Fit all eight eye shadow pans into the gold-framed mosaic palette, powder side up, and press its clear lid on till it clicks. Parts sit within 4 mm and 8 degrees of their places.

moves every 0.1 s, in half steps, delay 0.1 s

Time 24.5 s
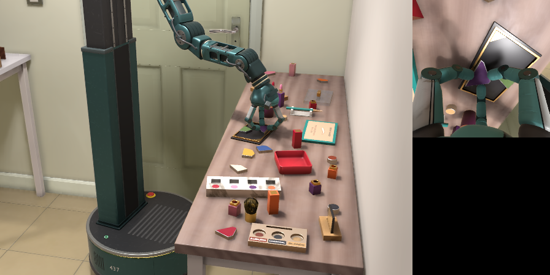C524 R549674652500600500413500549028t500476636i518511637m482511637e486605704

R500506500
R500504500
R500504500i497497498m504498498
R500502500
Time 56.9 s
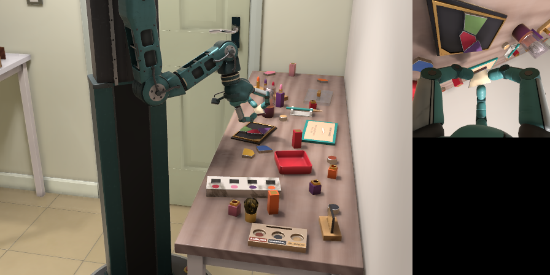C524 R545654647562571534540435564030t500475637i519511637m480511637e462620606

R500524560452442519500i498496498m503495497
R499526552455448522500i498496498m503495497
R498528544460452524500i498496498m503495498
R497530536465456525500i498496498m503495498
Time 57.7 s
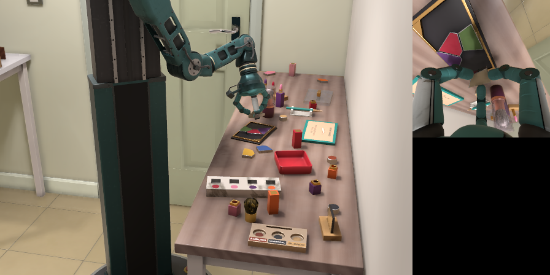C524 R543667666514598511485491599030t500475637i519511637m480511637e486609631

R500518504487484516500i498496498m503495497
R499516503491492510500i498496498m503495497
R500510500495496504500i498496498m503495497
Ri498496498m503495497
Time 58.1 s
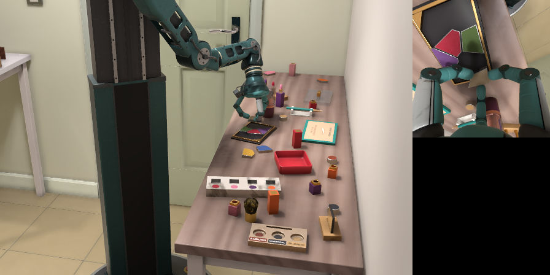C524 R543671667501600501473499596030t500475637i519511637m480511637e491603638

R500500500i498496498m503495497
Ri498496498m503495497
Ri498496498m503495497
R498502501500502500500i498496498m503495497
R499504503500506500500i498496498m503495497
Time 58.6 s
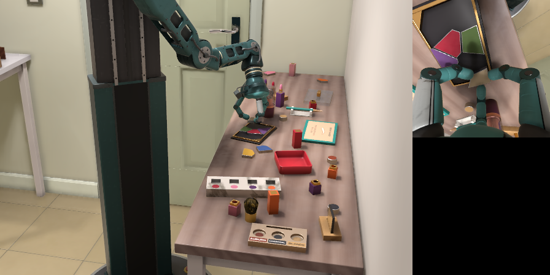C524 R543671667500600500472500596030t500475637i519511637m480511637e492603638

R501506502500506500500i498496498m503495497
R501508502500504500500i498496498m503495498
R500510500i498496498m503495498
R500508500i498496498m503495498
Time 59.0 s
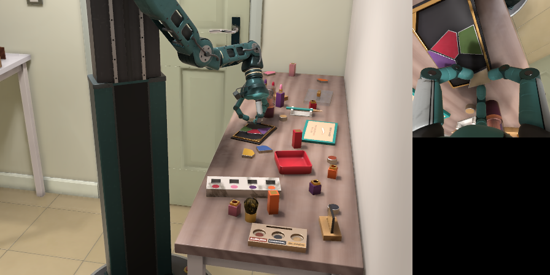C524 R542673668500600500476500597030t500475637i519511637m480511637e492602639

R500506500i498496498m503495497
R500506500i498496498m503495497
R500506500i498496498m503495497
R500504500i498496498m503495497
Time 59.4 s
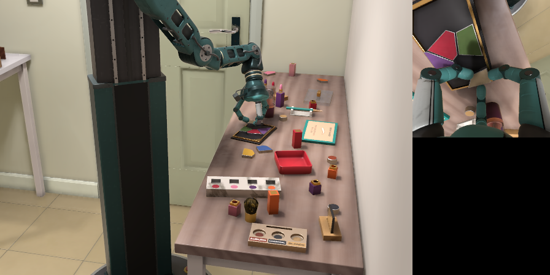C524 R542675667500600500476500597030t500475637i519511637m480511637e493602639

R500502500i498496498m503495497
Ri498496498m503495497
Ri498496498m503495497
Ri498496498m503495497
Ri498496498m503495497
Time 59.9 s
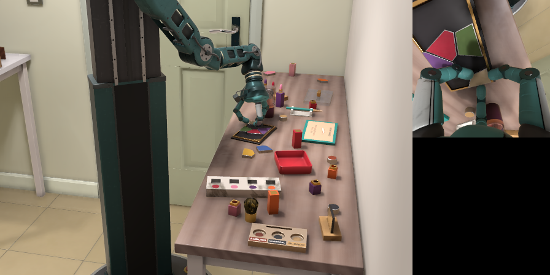C524 R542675668500600500476500597030t500475637i519511637m480511637e493601639

Rt500502499i499498499m502498499
Rt500501500i499500500m501500500
Rt500499500i501501500m499501500
Rt500498500i502501500m498501500
Rt500497500i503502500m497502500
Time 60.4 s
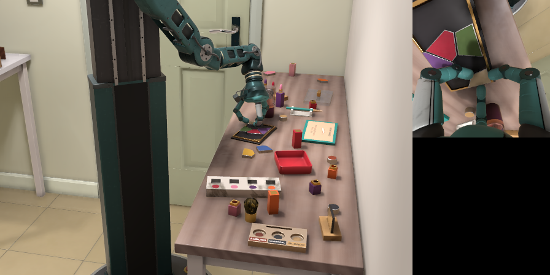C524 R542675668500600500476500597031t500475637i520511637m480512637e493601639

Rt500498500i503502500m497502500
hold
hold
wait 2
R501484497501500497500t500496500i504502500m496502500
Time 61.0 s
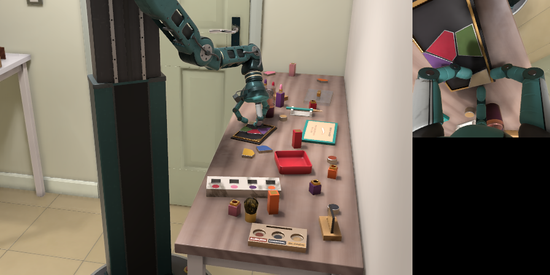C524 R542675668500600500476500597038t500473637i523513637m477513637e493601639

R503464490502500495500t500492504i509505506m491505506
R507446474503500486500t500488512i510506512m487507513
R510436455504502477500t500483515i512507513m489507512
R515434430502504471500t500485511i513507510m488507509
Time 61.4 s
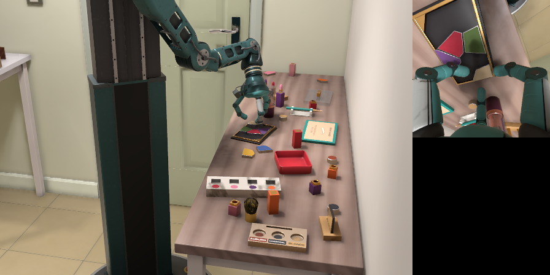C524 R544668665505600501476500597055t500465642i531518643m468518643e489606635

R518438409501506470500
R517448396496506469500
R516458393493508471500
R513468390489510472500
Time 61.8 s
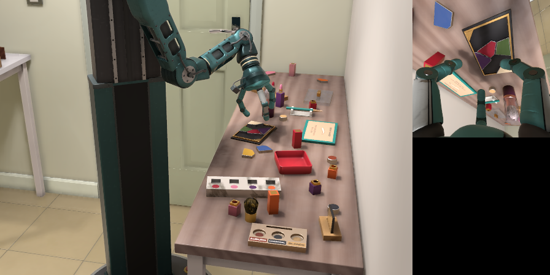C524 R547655647527596502480504598083t500450653i543525653m457525652e479614622

R507474388487512473500
R502478385486512475500
R496480386485514478500
R490484388484516481500
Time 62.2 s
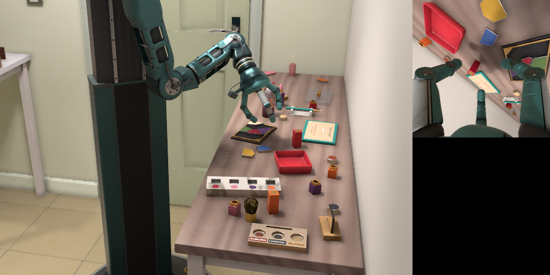C524 R550649623545589491489515598084t500450653i543525653m457525652e469619610

R486488387483516483500
R481492387483518485500
R478494388484520487500
R472496391486520491500
